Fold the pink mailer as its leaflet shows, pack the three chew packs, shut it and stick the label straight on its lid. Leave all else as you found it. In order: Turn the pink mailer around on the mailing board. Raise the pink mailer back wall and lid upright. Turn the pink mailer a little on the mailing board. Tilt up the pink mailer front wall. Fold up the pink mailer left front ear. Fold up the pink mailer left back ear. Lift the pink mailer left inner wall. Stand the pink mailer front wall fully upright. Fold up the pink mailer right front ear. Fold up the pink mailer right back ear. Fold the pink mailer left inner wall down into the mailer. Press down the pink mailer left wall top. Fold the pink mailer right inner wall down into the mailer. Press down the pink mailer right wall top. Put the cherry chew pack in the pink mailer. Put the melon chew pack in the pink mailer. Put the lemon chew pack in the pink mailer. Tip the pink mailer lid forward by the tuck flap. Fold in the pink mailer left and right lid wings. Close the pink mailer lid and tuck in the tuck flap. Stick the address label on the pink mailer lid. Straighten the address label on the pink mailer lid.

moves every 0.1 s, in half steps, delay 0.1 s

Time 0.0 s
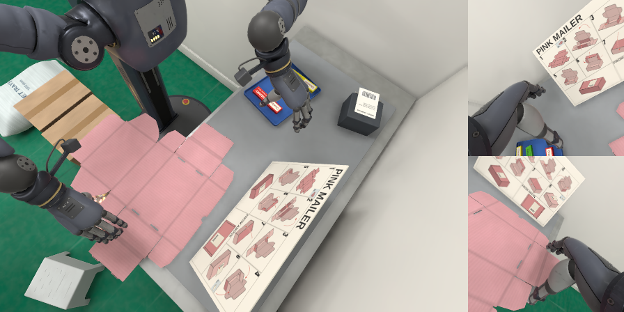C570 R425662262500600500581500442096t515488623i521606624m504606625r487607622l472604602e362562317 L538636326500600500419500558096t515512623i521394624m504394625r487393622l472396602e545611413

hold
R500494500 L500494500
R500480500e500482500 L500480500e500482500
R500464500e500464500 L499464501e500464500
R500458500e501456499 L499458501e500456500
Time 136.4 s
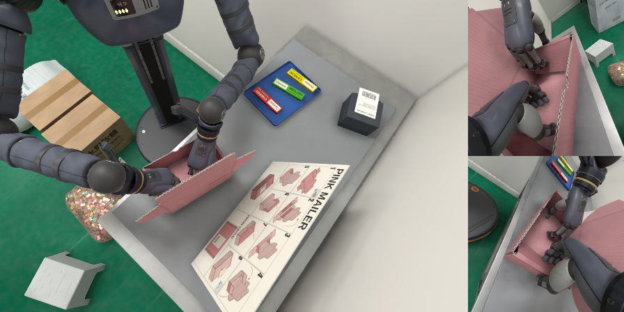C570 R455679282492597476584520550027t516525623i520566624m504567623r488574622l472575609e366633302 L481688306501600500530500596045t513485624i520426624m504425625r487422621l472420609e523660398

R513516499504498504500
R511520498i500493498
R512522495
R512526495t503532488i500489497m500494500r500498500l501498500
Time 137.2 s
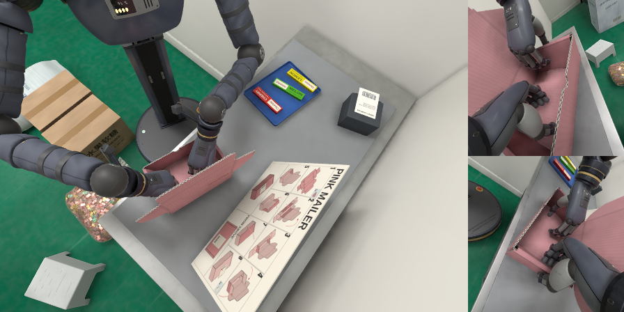C570 R455681281490597477583521551018t517529623i521561623m504563623r488565622l473567609e368633301 L481688306500600499529501596045t513484624i520424625m504424625r487422621l472420609e523660398

R504538489507500493500
R501536489508500491500
R499532487509500489500
R499530487511500488500
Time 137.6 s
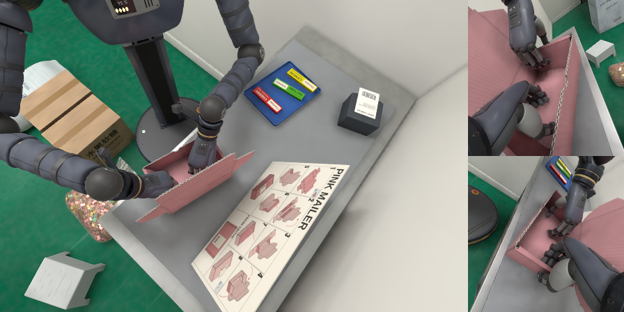C570 R454681280497598481585513552017t517530622i521562623m504563623r488565621l473566609e365634303 L481688306500600499529501596045t513483624i521424625m504424625r487422621l472420609e523660398

R499530487512500487500
R499528487512500487500
R501526489511500488500
Rm500493498r500495499 Li500499500
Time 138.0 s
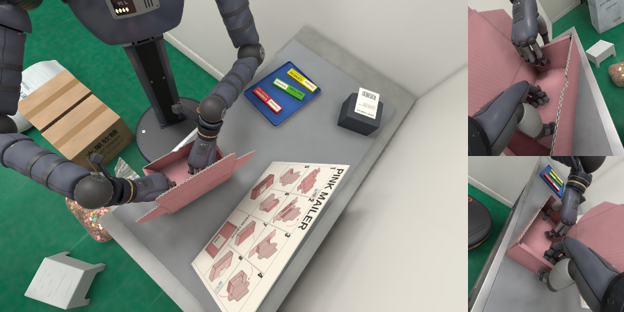C570 R454681280507599487585501552016t517534621i521564624m504565624r488565622l473566609e362635305 L481688306500600499529501596045t513484624i521424625m504424625r487422621l472420609e523661398

R505526490503500497500
hold
hold
hold
R503520492504502496500
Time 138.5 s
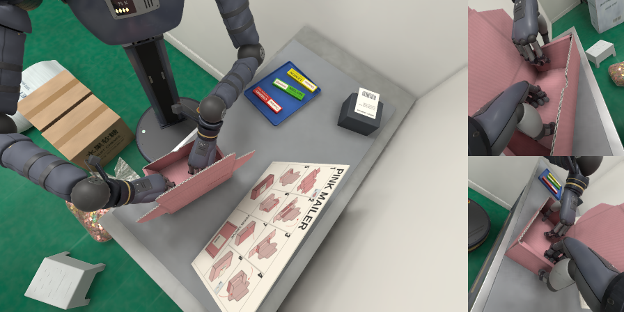C570 R454681280508599488585500553016t516534621i521565624m504565624r488565622l473566609e362635305 L481688306500600499529501596045t513484624i521424625m504424625r487422621l472420609e523660398

R501514492508502491500
R501508492509500486500
R500502494508500488500
R504500496506502492500t503524490i499487496
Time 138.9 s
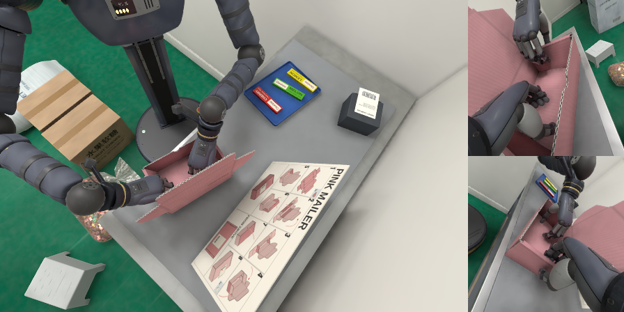C570 R453681279514599492585492553014t516536621i521565624m504566625r487565622l473566609e360636306 L481688306500600500530500596045t513485624i521425625m504425625r487422621l472420609e523661398

Rr500495498
Rm501492497
hold
hold
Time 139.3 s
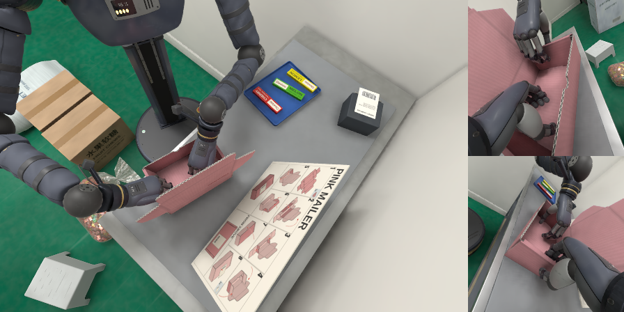C570 R453681279515599493585490552011t516538621i520563624m504564624r487564622l473566609e360636306 L481688306500600500530500596045t513485624i521425625m504425625r487422621l472420609e523660398

Rt503525489i500486495m500490497r501494498l500497500
Rl500496500
hold
Ri499490496
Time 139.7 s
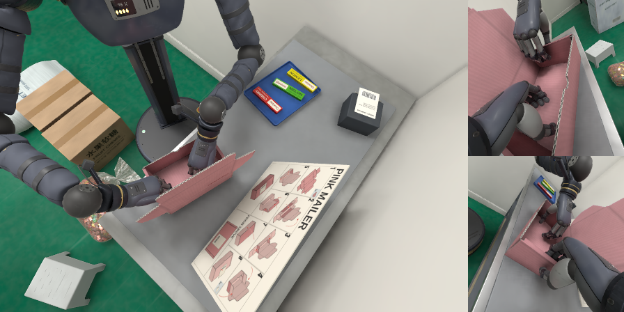C570 R452681279515599493585490552004t517540621i521558623m504560624r488561621l472563609e359636306 L481688306500600500530500596045t513485624i521426625m504425625r487422621l472420609e523660398

Rm500495498r500496499l500497499
R508500501505500493500
R507498499508500488500i500491497
R506496498510500484500
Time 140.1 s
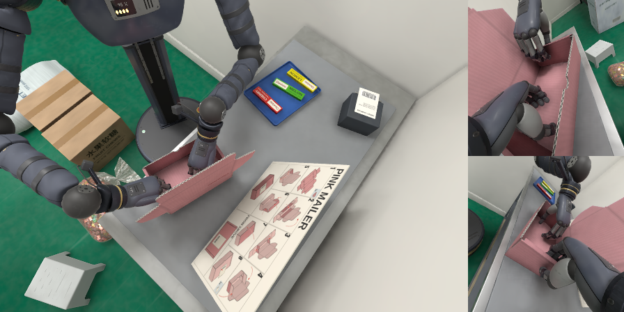C570 R452681279518598496584487552004t516540621i520558623m504560624r487561621l472563609e359637307 L481688306500600500530500596045t513485624i521426625m504425625r487422621l472420609e523660398

R506494498510500484500l501498500
R506494498507502486500
Rm501495497
hold
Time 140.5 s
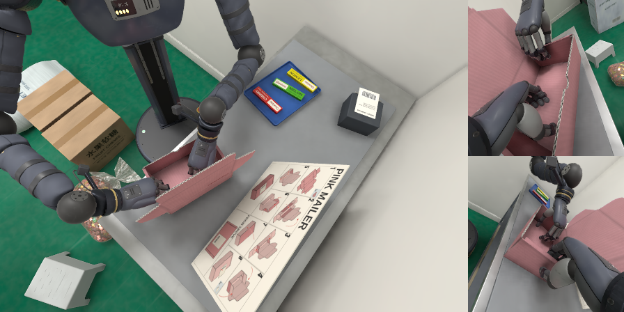C570 R452680279525597500583479551004t516540621i521558623m504560624r487561621l472564610e358638308 L481688306500600500530500596045t513485624i521426625m504425625r487422621l472420609e523660398

R509494498502500496500l501496499
hold
hold
R510496499496502504500
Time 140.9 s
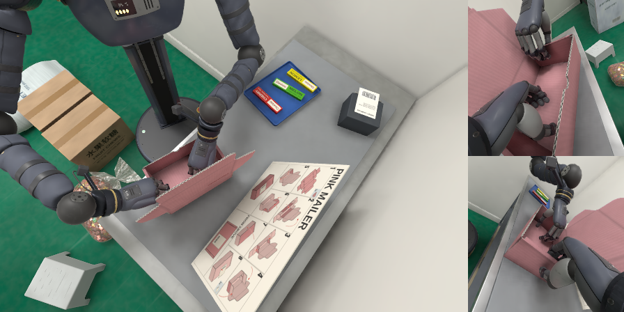C570 R452680279525597500583479552004t516540621i521558623m504560624r487561621l472564610e358638308 L481688306500600500530500596045t513485624i521426625m504425625r487422621l472420609e523660398

R513500502491502514500
R513504502486502518500
R513506502487502519500 L504524504
R514510504487500519500l500498500e514486485 L499486508
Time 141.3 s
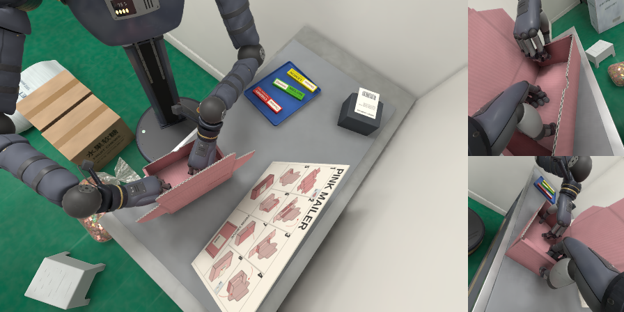C570 R452681279512599491585495552004t516540621i521558623m504559623r488561621l473562609e360636306 L481688306500600500530500596045t513485624i521425625m504424625r487422621l472420609e523660398

R514512504489500518500l500499500 L495440512
R508512501494500511500t503526488i500489496m500492498 L492398512t501500500
R506512500m500493498r500498500l500498500 L486392515497498500500
L462426512492488499500
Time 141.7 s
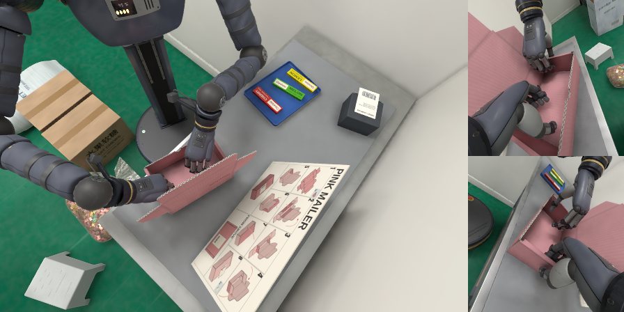C570 R453681279503599485585505553004t517540621i521558623m504559624r488560621l473561609e362634304 L479671309500600499529501596045t515483624i521423625m504423625r487422621l472420609e524658393

Rt502527487 L434462507483478502500
Rr500497499l500498500 L420482506477470501500
L419486505473466500500
L419488499472464501500
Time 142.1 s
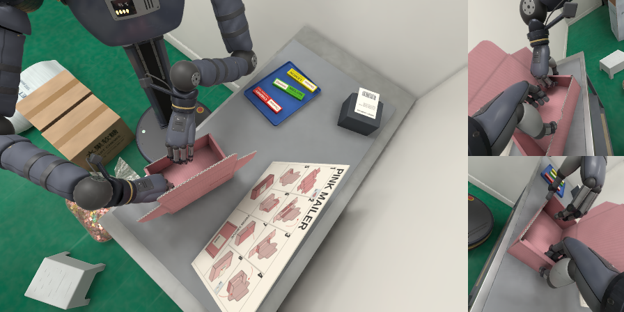C570 R453681279504599485585505553004t517540622i521558623m504559624r487560621l472559609e362634304 L463665310501599484509516598045t515483624i521423625m504423625r487422621l472420609e511663393

L423492491472464501500
Rl501500500 L426502474472464501500
L432514459472466501500e433502482
L443528451479476500500e470486460
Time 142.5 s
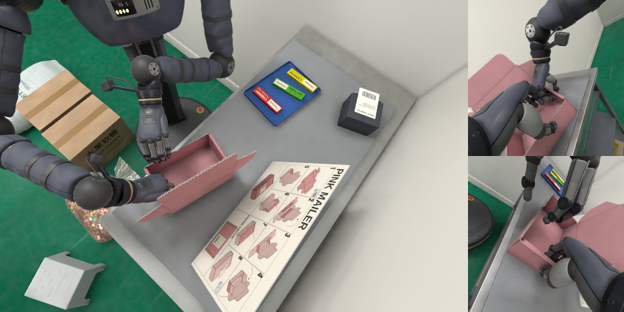C570 R453681279504599485585505553004t517540622i521558623m504559624r487560621l473560610e362634304 L447665305507593465483536592045t515483624i521423625m504423625r487422621l472420609e494667392

L461536449489488499500e496478447
R506514500501502501500l500498499 L482528468e504484465
L497512487
hold
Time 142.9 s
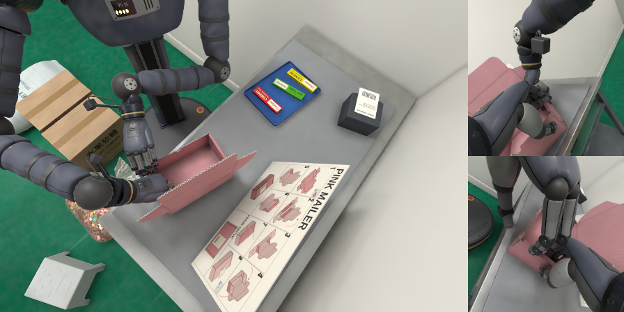C570 R453681279503599485585505552004t517540622i521558623m504559624r487560621l473559609e362634304 L441670298510591460478541589045t515483624i521423625m504423625r487422621l472420609e493664384

hold
R503512500
hold
L506502498
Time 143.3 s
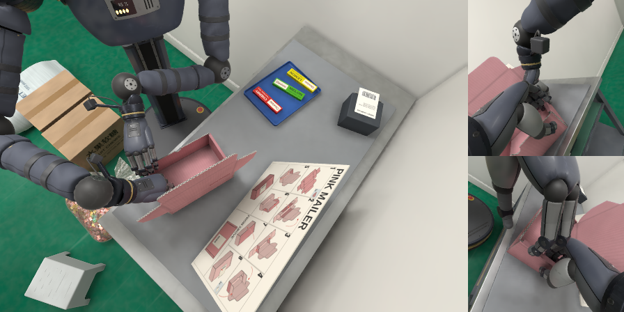C570 R453681279503599485585505552004t517540622i521558623m504559624r487560621l473559609e362633304 L441670298510591460479541589045t515483624i521423625m504423625r487422621l472420609e493664384

hold
hold
hold
L506510500e510498499
L508518501e520498498
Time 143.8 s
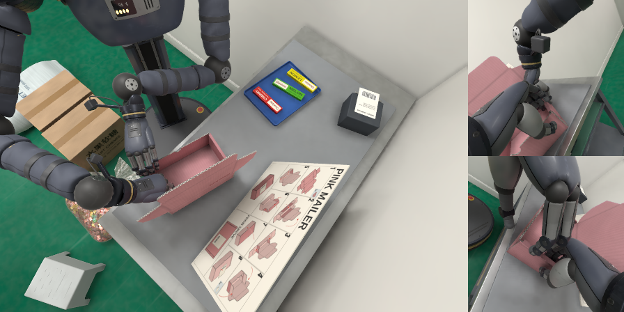C570 R453681279503599485585505552004t517540622i521558623m504559624r487560621l473559609e362633304 L442670298510591460479541589045t515483624i521423625m504423625r487422621l472420609e494664384

Rt502527486r501498500 L510524502e521496497
L505526503e518498500
L502526506e511500504
L502534506
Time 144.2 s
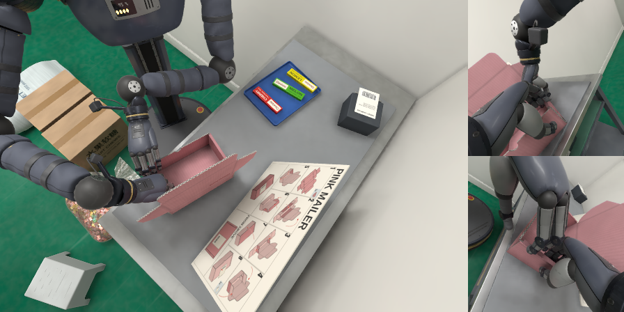C570 R453681279503599485585506552004t517540622i521558624m504559624r488560622l473560609e362634304 L442673299509591459479542588047t515483624i521423625m504420625r487422621l472420609e498663384

R504516499 L504540504
R506520500 L505548503m501506501
R504522502 L505554503m501509501
R506524500 L505558503m501512502
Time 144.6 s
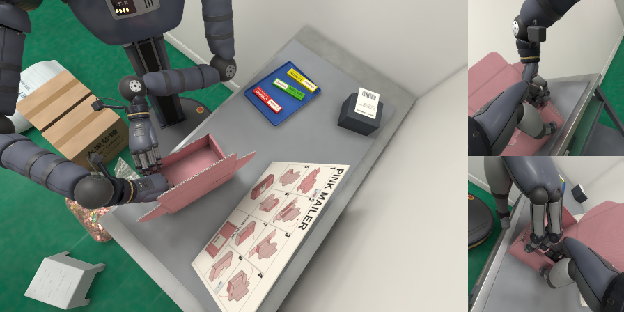C570 R453681279503599484585506552004t516540621i521558624m504559624r488560622l472560609e363634304 L442675301510589455479546586051t515483624i521420625m503413624r487422621l472420609e498664386

R504524499t503526487i499487495r500495498 L507556502i500503500m501515502
Li500505500m501517502
R504524499 Li500507500m502521502
Li499508500m502523501
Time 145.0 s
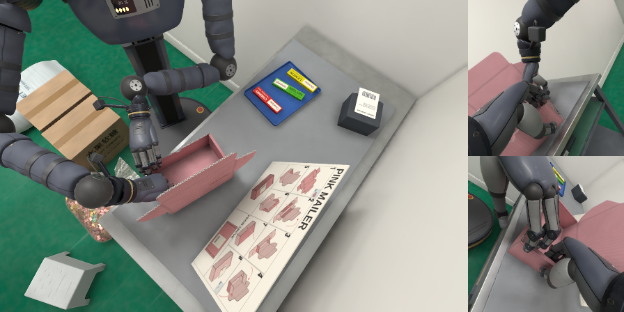C570 R453681279503599484585506552004t516540621i521558624m504559624r487560621l472560609e363634304 L442675301510588453479548585054t515483624i522418626m503411625r487422621l472420609e499664387

Li499509499m502526500
Li499509499m501528499
Li499510499m501530498
Lm501531497
L507556496i499509499m502532496
Li499509499m502532496
L507534499i499509499
L503492503e495494486
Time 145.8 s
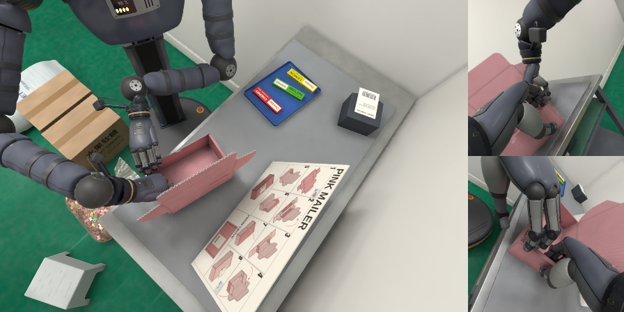C570 R453681279503599484585506552004t516540621i521558624m504559624r487560621l472560609e363634304 L442675301511587453479549585051t515483624i522422625m504414626r487422621l472420609e498664387

L515458505m501531494e501490480
L539434508i499506499m500507497e518488484
R503518500 L567438510i500496500m499491501e541488498
R503508500 L590464508504498502500i500494501m499485503e561490515
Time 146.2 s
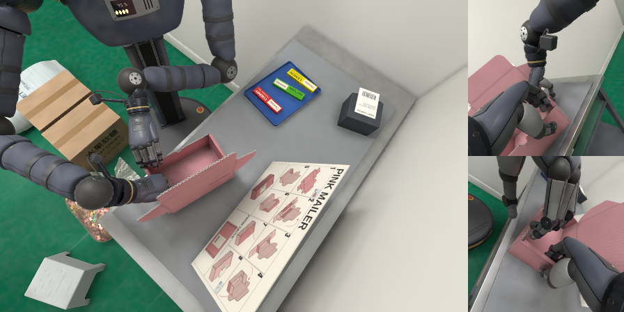C570 R453681279503599485585505552004t516540621i521558624m504559624r488560621l472560609e363634304 L445667303510591459479542588032t515483624i521430625m505443622r487422621l472420609e500663384

R502504487503506500500 L604482506i500494501m499485502e573490529
R501506467501518499500 L606488511501496501500e577488536
R498506462500520497500 L602492522501496501500e575486546
R496506474500512500500t502525488i499485494m501491496 L596496533503496500500e573486558
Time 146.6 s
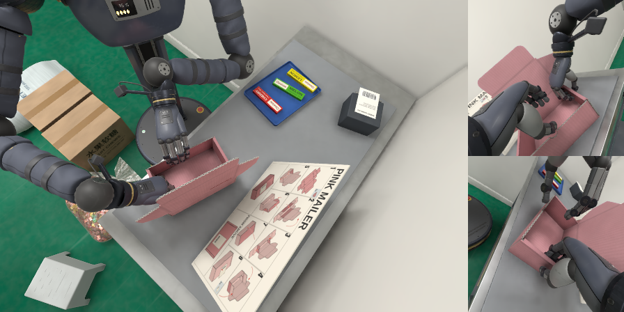C570 R454681276502599486588505546004t517541621i521560624m504560624r488560621l473559609e363634303 L469660306510592461476540589045t515483624i521423625m504424625r487422621l472420609e519660392

L591500542503496500500e571484568
L591502548501496499500e572478575
R497506497499502499500 L592502552501496499500e572472581
L590502551503494500500e571464584
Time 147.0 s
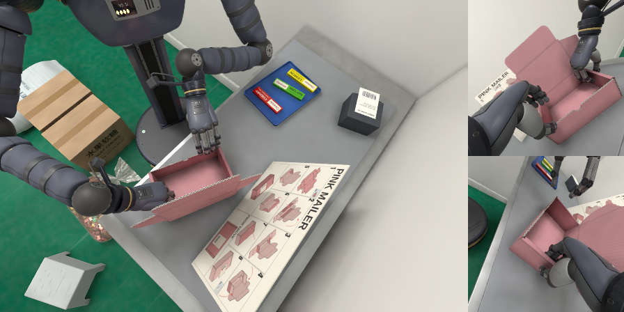C570 R454681274501599486590505544004t517541621i522560624m505560624r488560621l473559609e363633303 L486660314511592462475539589045t515483624i521423625m504423625r487422621l472420609e531657404

L589502549
L591502548501496501500
L570502540
L534502521501498499500
